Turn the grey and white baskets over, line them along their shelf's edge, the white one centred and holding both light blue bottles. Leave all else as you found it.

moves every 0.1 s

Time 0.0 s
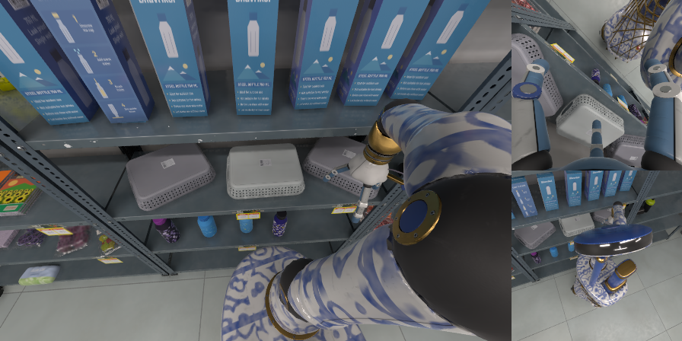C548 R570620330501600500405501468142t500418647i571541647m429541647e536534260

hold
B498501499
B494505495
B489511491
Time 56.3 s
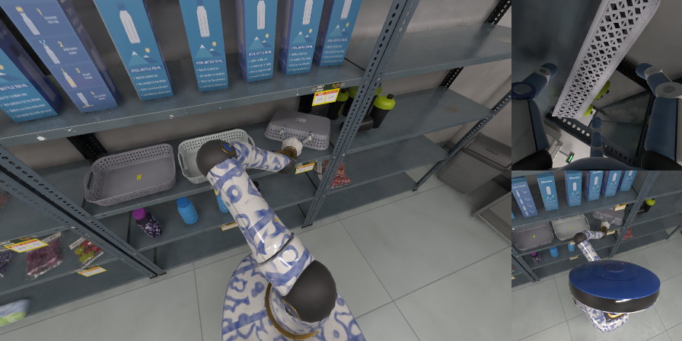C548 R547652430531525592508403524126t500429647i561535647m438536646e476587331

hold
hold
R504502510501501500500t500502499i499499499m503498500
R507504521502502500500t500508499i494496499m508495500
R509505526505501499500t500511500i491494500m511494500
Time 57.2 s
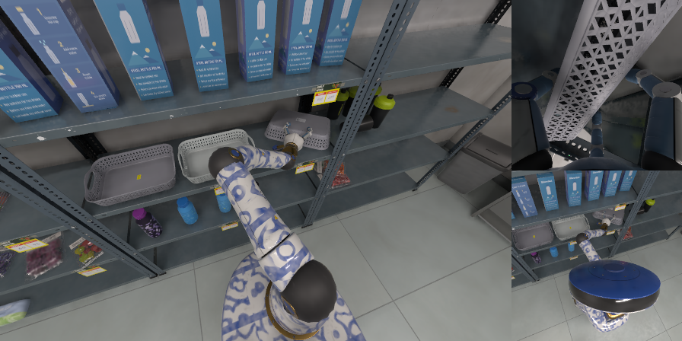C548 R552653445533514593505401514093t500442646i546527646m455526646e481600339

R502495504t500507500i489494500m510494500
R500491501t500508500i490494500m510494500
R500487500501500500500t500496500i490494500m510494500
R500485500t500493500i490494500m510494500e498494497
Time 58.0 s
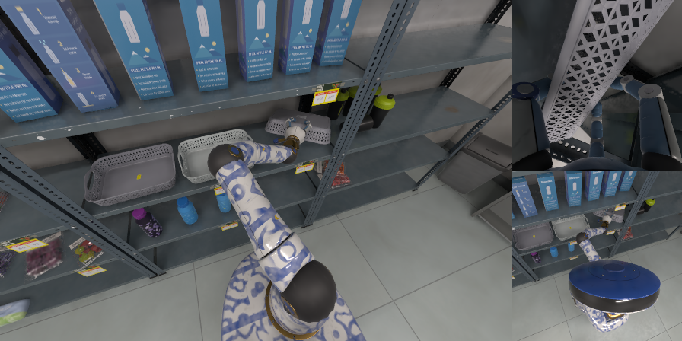C548 R552643446533511594504401510058t500449647i526515646m475515646e480595338

R500483499501500500500t500517498i485491493m515491493
R500484498t500517497i483490494m517489493
R499484497502500499500t500514497i488492496m513491495
R498484495503500499500t500512498i488492496m512491496
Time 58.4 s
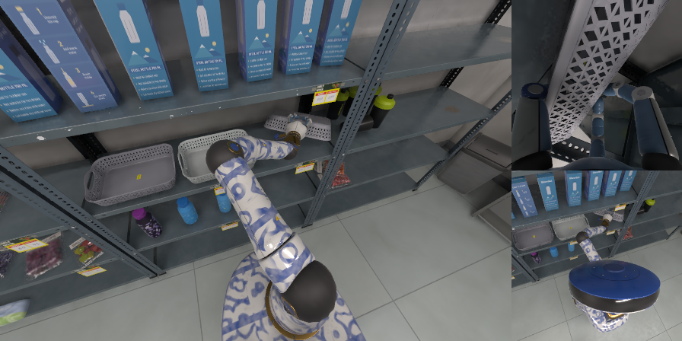C548 R552636445534509594503400509026t500467644i512509642m488509641e480591336

R498483494504500499500t500511498i489491495m512491495
R499482494504500499500
R498484494504500498500t500509498i491492495m509491495
R498484494504500498500t500505500i493494497m506493497
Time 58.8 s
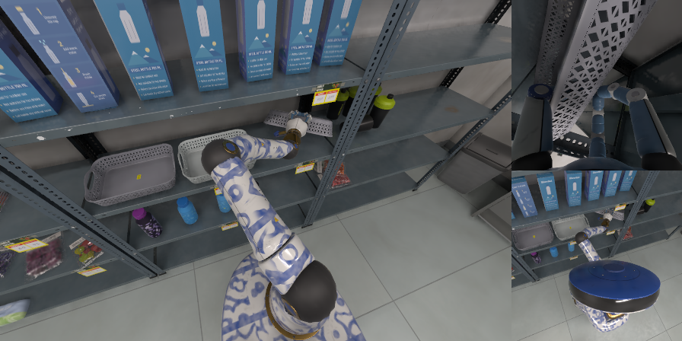C548 R551629443534503594501400503011t500476642i506505641m494505641e478588334

R498483494504500499500t500501501i496497499m503496499e493499494
R498483493504500499500t500497502i499500501m501500501e492498493
R497483493504500498500t500497502i500501502m500501502
R498484493504500498500t500498504i516510505m484510505
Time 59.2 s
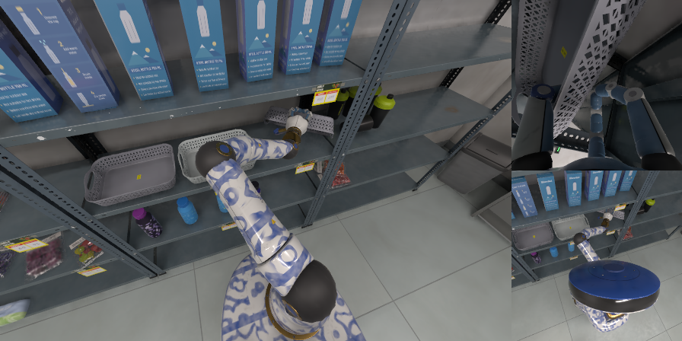C548 R550622440533497594499400497011t500475644i507503643m493503643e476587331

R498486493504500499500t500499503
R499490495i513508503
R499495498t500500501
Rm498502500
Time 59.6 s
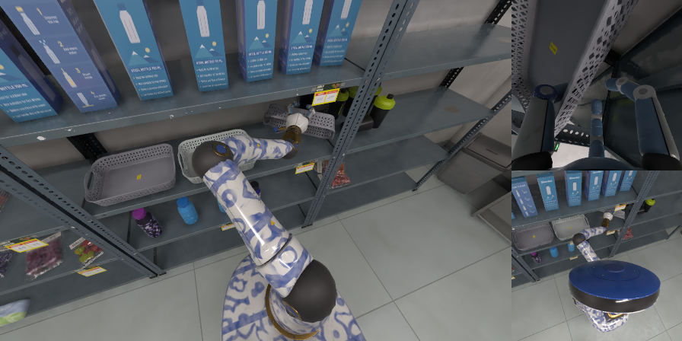C548 R550617438533493594498400493035t500473648i522512647m478512647e474586329

R500500500t500502500i499500500m501500500
Rt500503499i495498500m505498500
Rt500502499
Ri495497500m505497500
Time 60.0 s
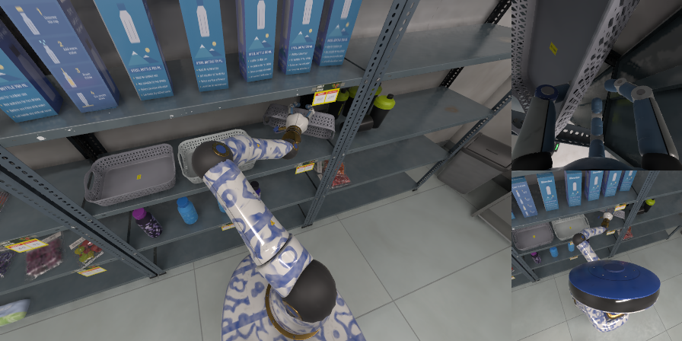C548 R550618438533493594498400493030t500474647i518511647m482511647e474586329

Ri495497500m505497500
Ri495497500m505497500
Ri495497500m505497500
Ri495497500m505497500
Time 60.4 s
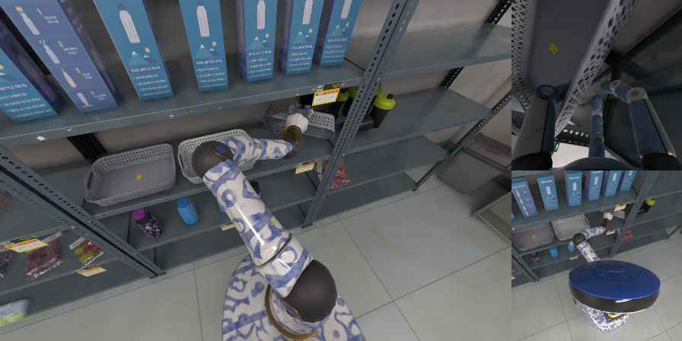C548 R550618438533493594498400493021t500474647i513508647m487508647e474586329

Ri495497500m505497500
Ri495497500m505497500
Ri495497499m505497499
Ri495497499m505497499
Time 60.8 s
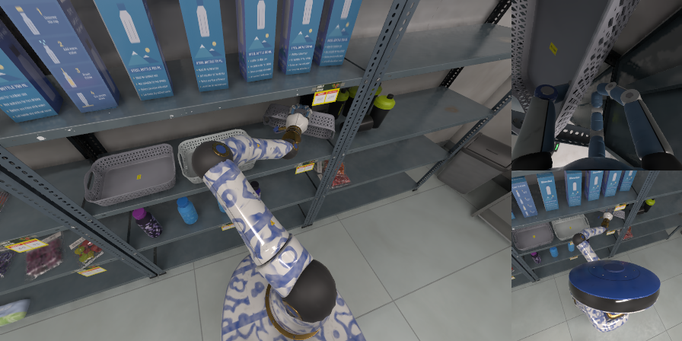C548 R550618438533493594498400493013t500474647i507504647m493504647e474586329

Rt500505498i496497497m504497497
Rt500512495i488493491m512493491
Rt500520491i479489483m521489483
Rt500520490i475488480m525488480
